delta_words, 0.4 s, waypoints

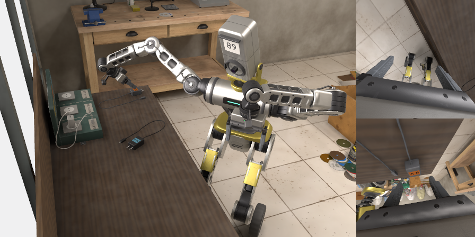R -246 907 1702, 61 71 35, -50 0 87, 68. L 255 749 975, 0 100 0, -90 0 43, 110. Base. Camera 1760, 1 56 83, 100 -2 0

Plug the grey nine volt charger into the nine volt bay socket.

R right 19 down 53 away 10
